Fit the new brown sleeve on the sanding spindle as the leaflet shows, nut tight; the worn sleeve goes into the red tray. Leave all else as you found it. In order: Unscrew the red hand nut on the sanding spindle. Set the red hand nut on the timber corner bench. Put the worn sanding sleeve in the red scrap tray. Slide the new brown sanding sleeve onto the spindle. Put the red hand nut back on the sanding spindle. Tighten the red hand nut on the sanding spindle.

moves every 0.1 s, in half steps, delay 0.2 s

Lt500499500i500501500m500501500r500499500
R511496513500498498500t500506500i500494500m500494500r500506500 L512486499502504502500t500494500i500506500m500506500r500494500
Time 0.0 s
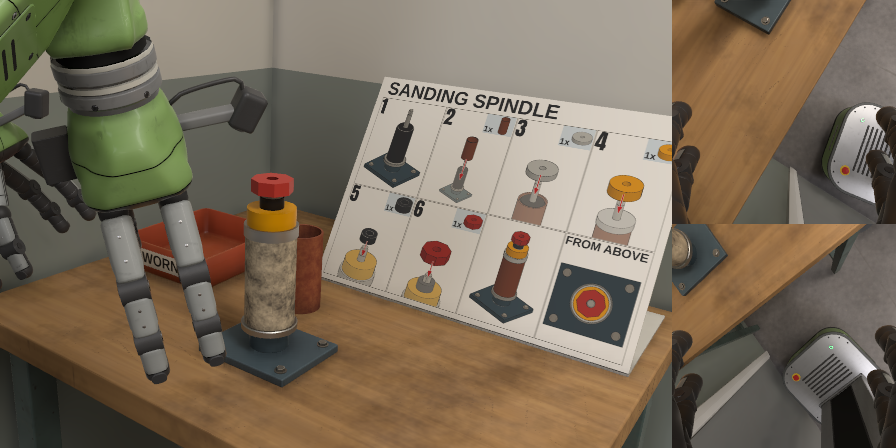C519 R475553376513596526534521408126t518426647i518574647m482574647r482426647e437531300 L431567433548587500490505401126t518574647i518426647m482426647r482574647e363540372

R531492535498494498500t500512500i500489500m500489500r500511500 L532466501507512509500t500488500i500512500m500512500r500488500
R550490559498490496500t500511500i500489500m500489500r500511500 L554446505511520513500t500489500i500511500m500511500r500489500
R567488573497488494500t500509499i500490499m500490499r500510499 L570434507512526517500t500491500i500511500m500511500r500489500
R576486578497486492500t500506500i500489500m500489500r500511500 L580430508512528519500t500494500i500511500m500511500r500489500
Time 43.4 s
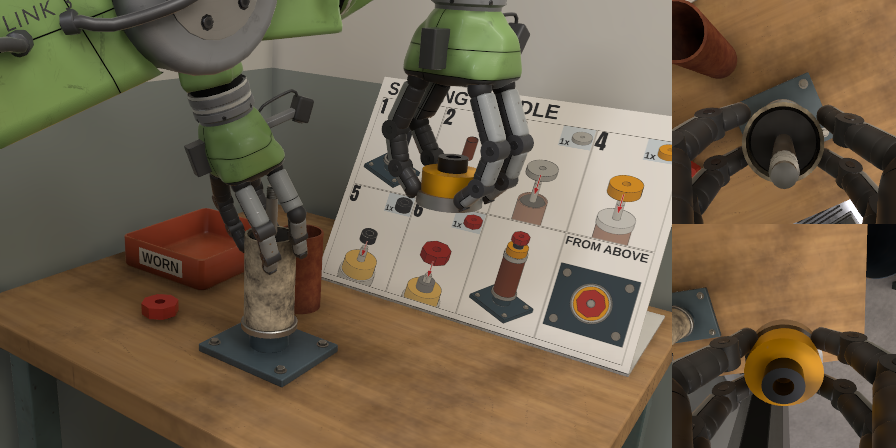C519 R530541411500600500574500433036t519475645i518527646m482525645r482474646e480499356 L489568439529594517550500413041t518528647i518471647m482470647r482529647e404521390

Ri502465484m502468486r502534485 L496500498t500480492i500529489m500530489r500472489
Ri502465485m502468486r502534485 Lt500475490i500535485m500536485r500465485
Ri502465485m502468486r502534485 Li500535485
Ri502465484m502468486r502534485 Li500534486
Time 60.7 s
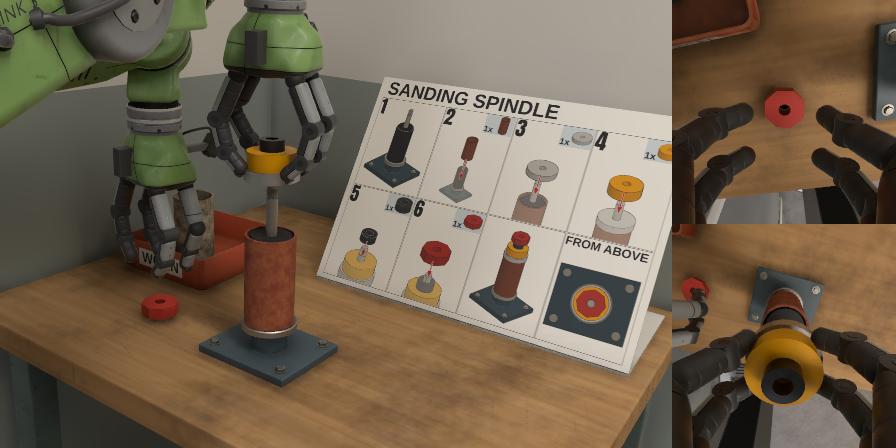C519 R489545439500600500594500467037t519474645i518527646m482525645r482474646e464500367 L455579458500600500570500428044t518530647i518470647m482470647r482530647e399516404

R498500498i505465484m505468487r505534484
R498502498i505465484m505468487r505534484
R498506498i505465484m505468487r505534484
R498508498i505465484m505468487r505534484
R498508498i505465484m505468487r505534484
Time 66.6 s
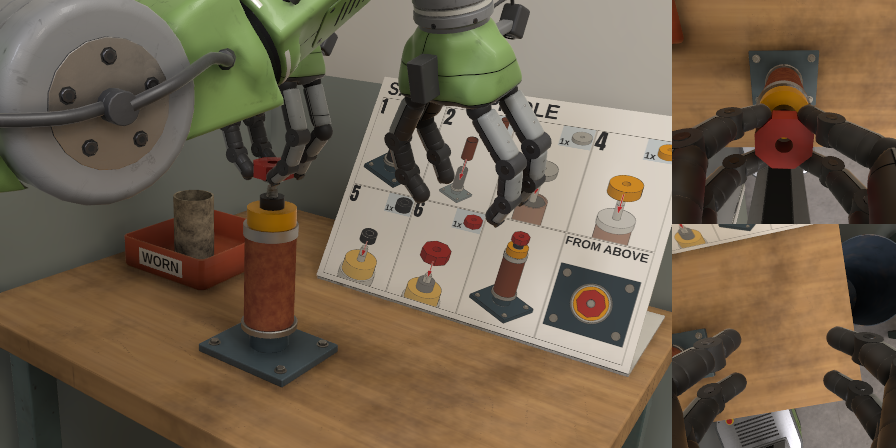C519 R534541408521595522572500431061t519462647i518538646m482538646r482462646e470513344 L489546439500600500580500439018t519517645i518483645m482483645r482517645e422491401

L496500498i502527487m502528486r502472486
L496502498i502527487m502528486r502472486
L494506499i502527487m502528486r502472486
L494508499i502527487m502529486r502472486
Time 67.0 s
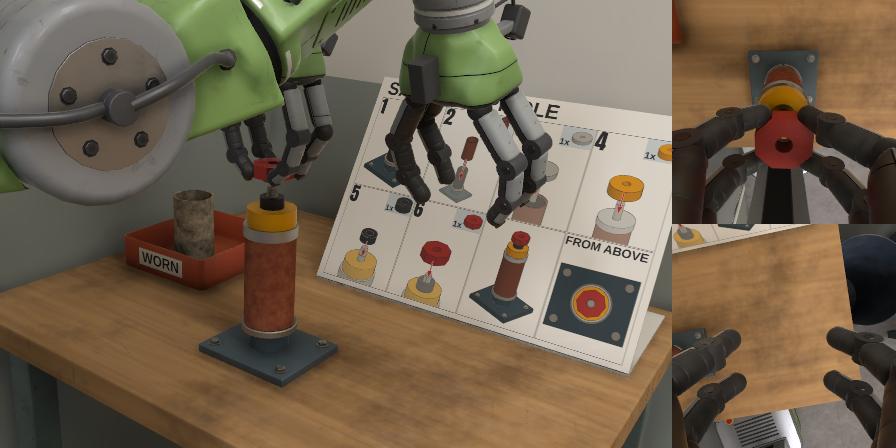C519 R534541408521595522572500431061t519462647i518538646m482538646r482462646e470513344 L490546439500600500580500439018t519517645i518483645m482483645r482517645e422491401

L496508500i502527487m502529486r502472486
L496508498i502527487m502528486r502472486
L496506498i502527487m502528486r502472486
Li502527487m502528486r502472487
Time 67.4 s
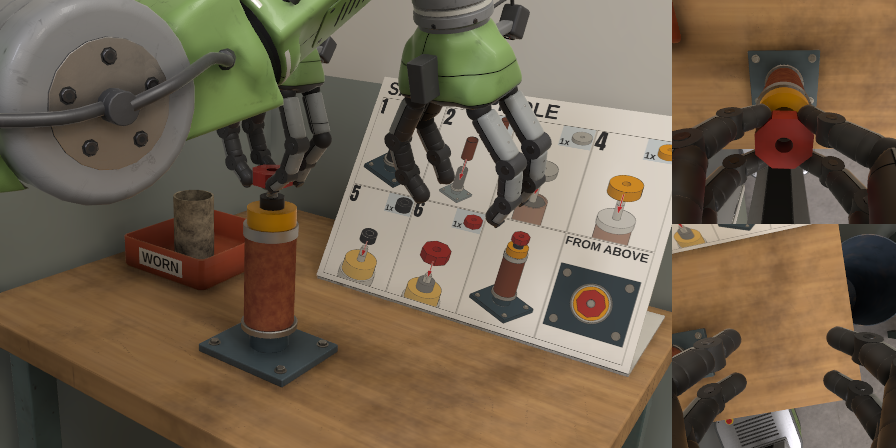C519 R534541408521595522572500431061t519462647i518538646m482538646r482462646e470513344 L489548439500600500580500440018t519517645i518483645m482483645r482517645e422493401

Li502527487m502529486r502472487
Li502527487m502529486r502472487
Li502527487m502529486r502472487
L496502498500524498500i502527487m502528486r502472487
L496502498500566498500i502527487m502528486r502472487
L496502498500596500500i502527487m502529486r502472487
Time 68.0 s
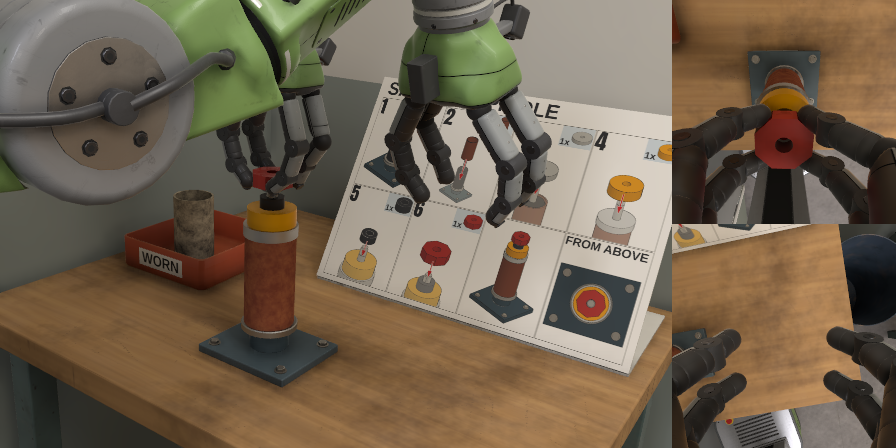C519 R534541408521595522572500431061t519462647i518538646m482538646r482462646e470513344 L489549439500600500579500438018t519517645i518483645m482483645r482517645e422493401

Re502498502 L496502498500608500500i502527487m502528486r502472487e506522503
L496502498500612500500i502527487m502528486r502472487
L496502498500612500500i502527487m502529486r502472487
L496502498500612500500i502527487m502528486r502472487
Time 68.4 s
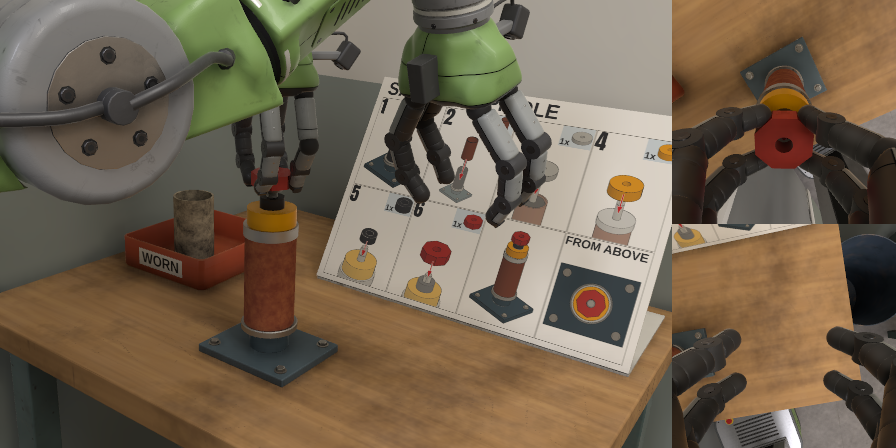C519 R534541408521595522572500431061t519462647i518538646m482538646r482462646e470513344 L489549439500600500524500403018t519517645i518483645m482483645r482517645e422497401

L496502498500610500500i502527487m502528486r502472487
L496502498500610500500i502527487m502528486r502472487
L496502498498610500500i502527487m502528486r502472487
L496502498498610500500i502527487m502529486r502472487
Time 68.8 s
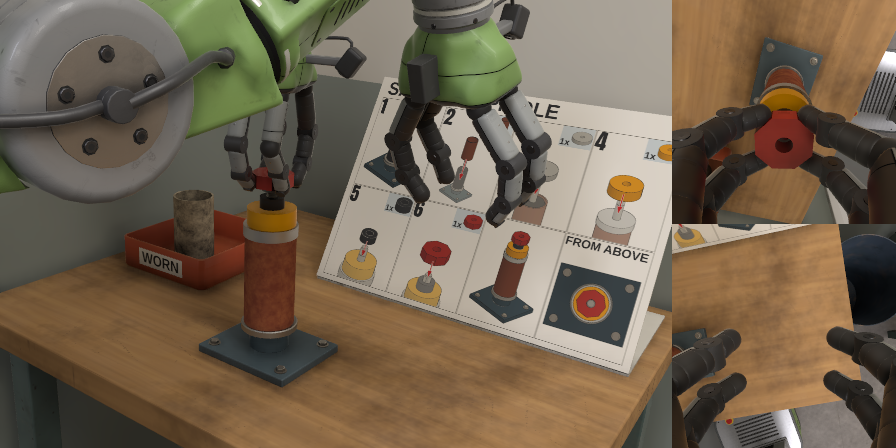C519 R534541408521595522572500431061t519462647i518538646m482538646r482462646e470512344 L489549439500600500448500415018t519517645i518483645m482483645r482517645e423500401

L496502498500610500500i502527487m502529486r502472487
L496502498500610500500i502527487m502529486r502472487
L496502498500610500500i502527487m502528486r502472486
L496502498500610500500i502527487m502528486r502472487
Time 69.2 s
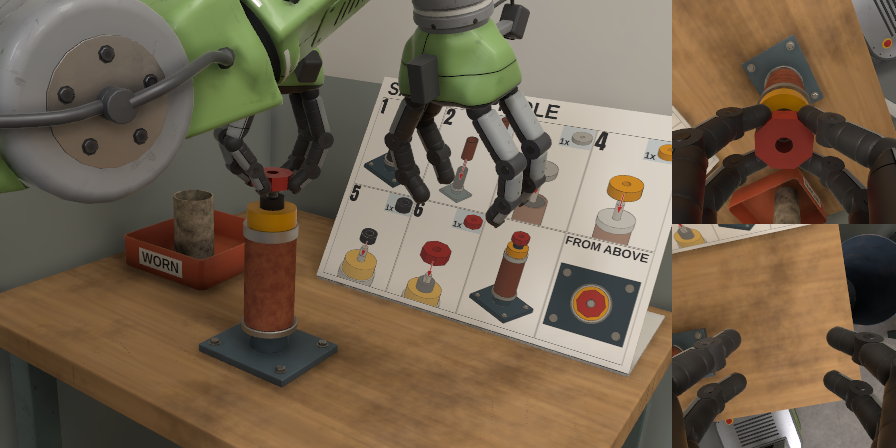C519 R534541408521595522572500431061t519462647i518538646m482538646r482462646e470512344 L489549439500600500403500476018t519517645i518483645m482483645r482517645e423502401

L496502498500610500500i502527487m502528486r502472487
L496502498500610502500i503527487m502529486r502472487
L498502498500612502500i503527487m503529486r503472487
L496502498500610500500i503527487m503528486r503472486
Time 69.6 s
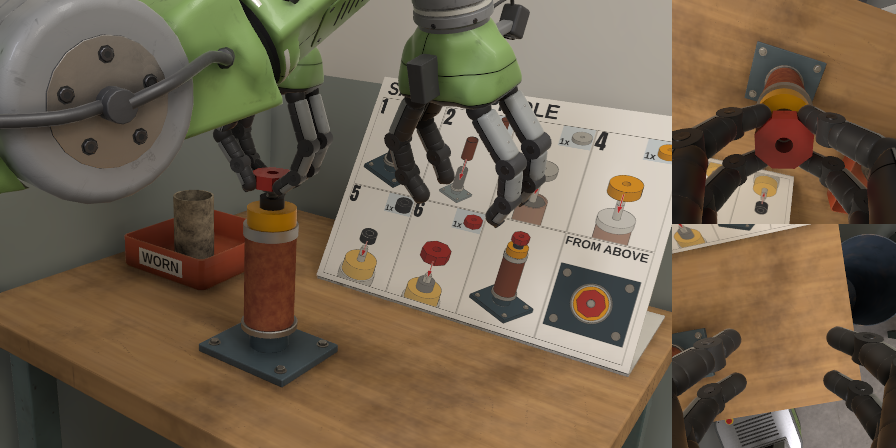C519 R534541408521595522572500431061t519462647i518538646m482538646r482462646e470512344 L489549439500600500414500552018t519517645i518483645m482483645r482517645e424504402

L496502498498610500500i503527487m503528486r503472486
L496502498500610500500i503527487m503528486r503472486
L498502498500610500500i503527487m503528486r503472486
L496502498500610500500i503527487m503528486r503472487
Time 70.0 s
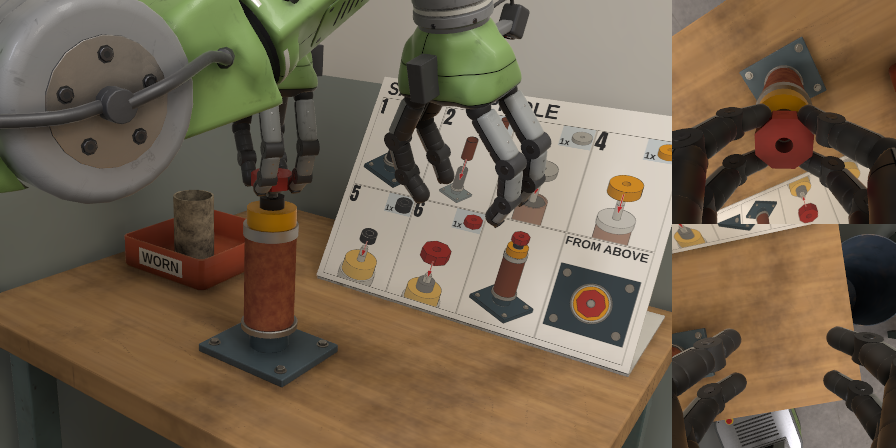C519 R534541408521595522572500431061t519462647i518538646m482538646r482462646e470512344 L489549439500600500476500597018t519517645i518483645m482483645r482517645e424506402

L496502498500612500500i503527487m503528486r503472487
L498502498500610500500t499481491i503527487m503528486r503472486
L496502498500610500500i503527487m503528486r503472486
L496502498500610500500t499490496i501515494m501515494r501485494
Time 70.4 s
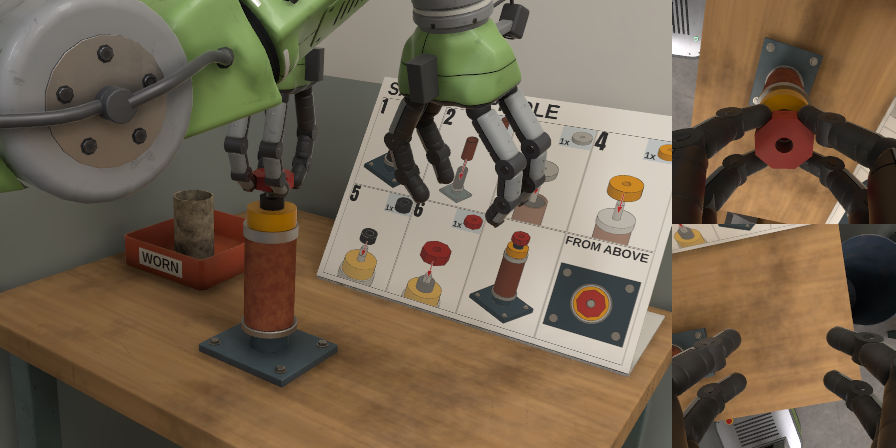C519 R534541408521595522572500431061t519462647i518538646m482538646r482462646e470512344 L489549439500600500552500585018t519517645i518483645m482483645r482517645e424507402

L496502498500612500500t499500500i500501500m500501500r500499500
L496502496500588500500t500501500i500499500m500499500r500501500
L496502496500544500500t500501500i500499500m500499500r500501500
Lt500502500i500499500m500499500r500501500
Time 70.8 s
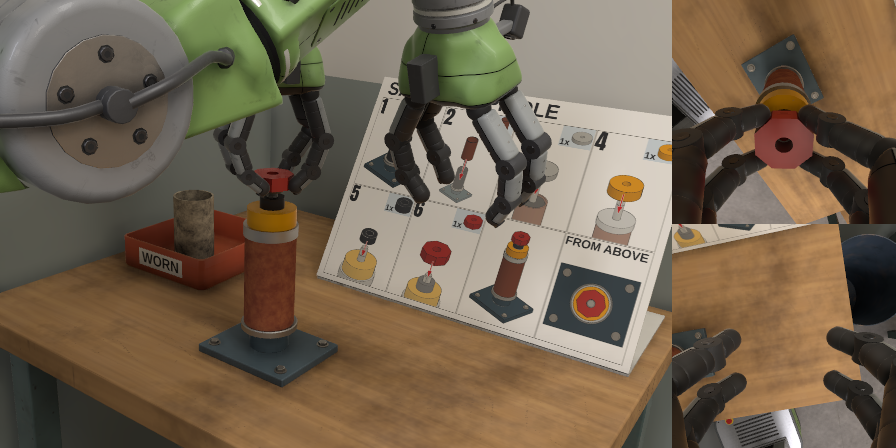C519 R534541408521595522572500431061t519462647i518538646m482538646r482462646e470512344 L489549439500600500597500525021t519518646i518481646m482481646r482519646e425508402

L496502498500502500500t500503500i500498500m500498500r500502500
L496500498t500508500i500493500m500492500r500507500
Lt499509500i500491500m500491500r500508500
Lt500506501i500493501m500494501r500506501
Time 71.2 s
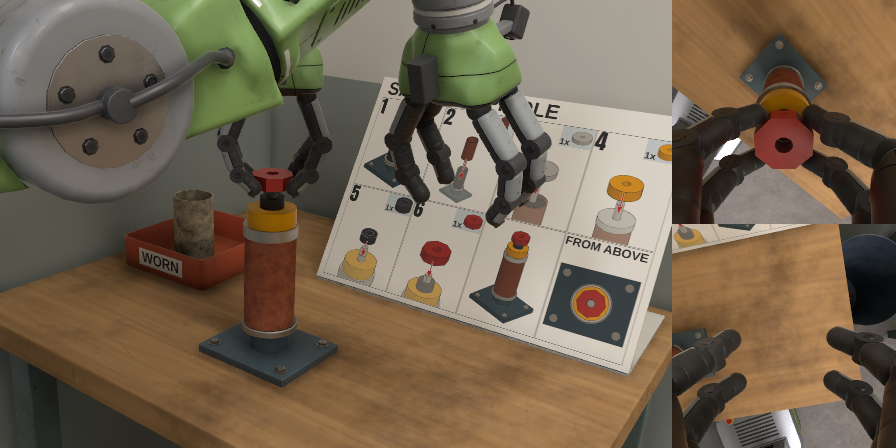C519 R534541408521595522572500431061t519462647i518538646m482538646r482462646e470512344 L489549439500600500599500514027t519521646i518479646m482479646r482521646e425509402

Lt500501501i500497501
hold
L494498497i500501500
L494498497
hold
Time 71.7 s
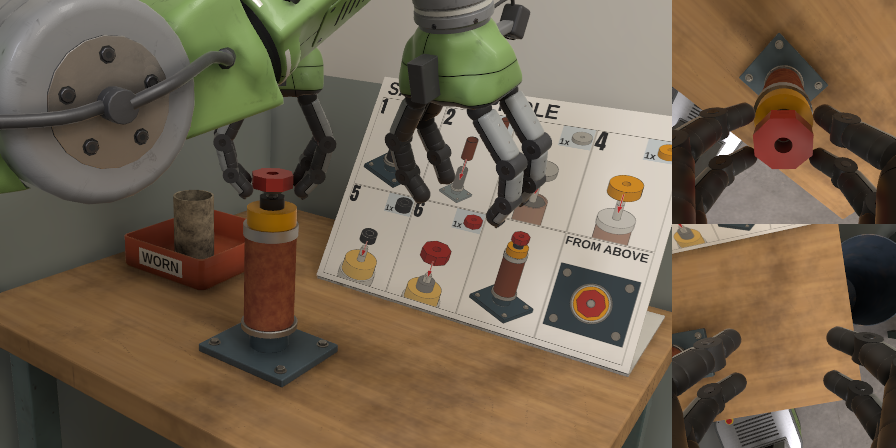C519 R534541408521595522572500431061t519462647i518538646m482538646r482462646e470512344 L489549439500600500599500514041t519528647i518471647m482472647r482528647e425509402

hold
L496496500500456500500
L496496500500412500500
L496496498500390500500
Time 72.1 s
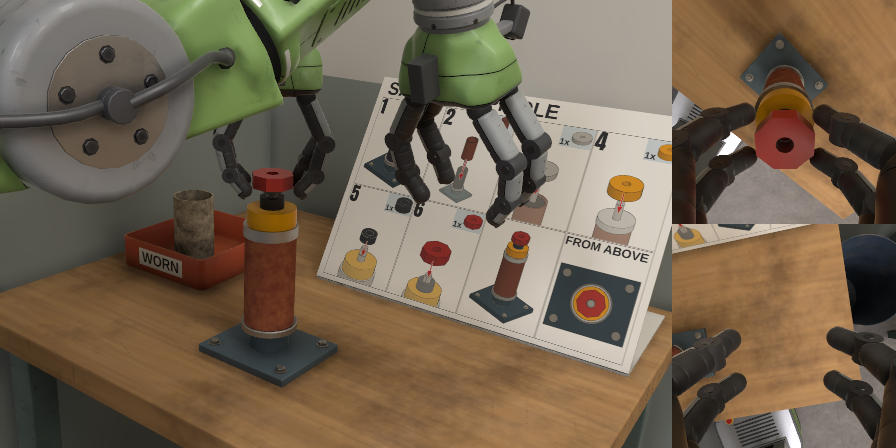C519 R534541408521595522572500431061t519462647i518538646m482538646r482462646e470512344 L489549439500600500597500524040t519528647i518472647m482472647r482528647e425509402

L494498497500390500500
L494498497500390500500
L496498500502390500500
L498498498500390500500
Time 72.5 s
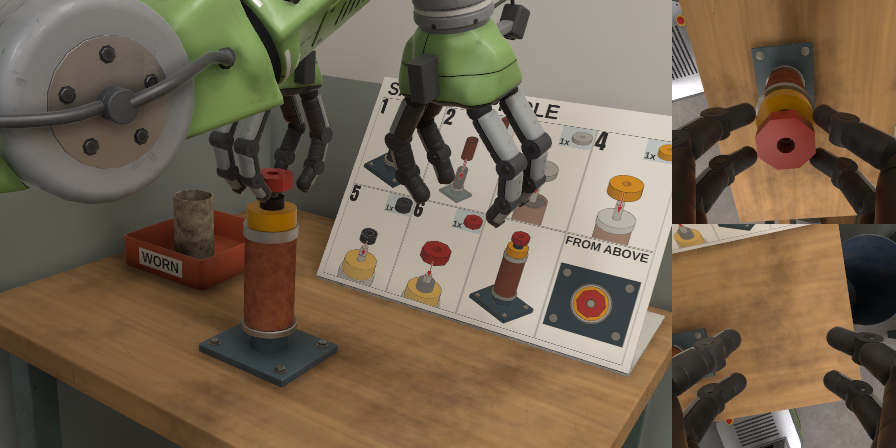C519 R534541408521595522572500431061t519462647i518538646m482538646r482462646e470512344 L489549439500600500551500586040t519528647i518472647m482472647r482528647e424507402

L496498498500390500500
L496498500500390500500e498490502
L496498500500390500500
L496496500500390500500
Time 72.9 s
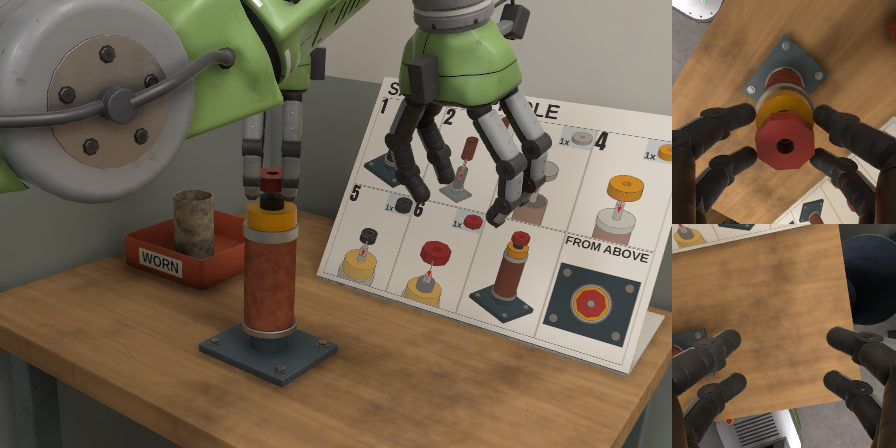C519 R534541408521595522572500431061t519462647i518538646m482538646r482462646e470512344 L489549439499600500475500597040t519528647i518472647m482472647r482528647e424504402

L496496498500390500500
L496498498500390500500e498488500
L496498498500390500500
L496498500502390500500
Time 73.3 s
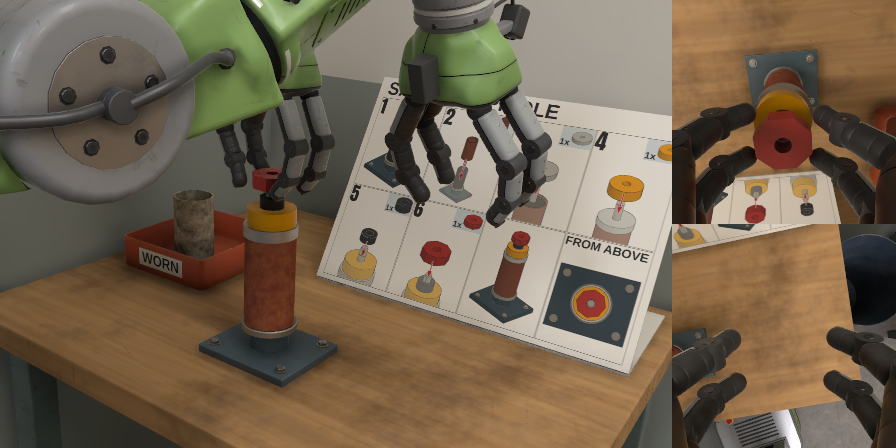C519 R534541408521595522572500431061t519462647i518538646m482538646r482462646e470513344 L489549439500600500414500550040t519528647i518472647m482472647r482528647e423501401

L496496500502390500500
L496498498500390498500
L496496498500390498500e498488502
L496498500500390500500
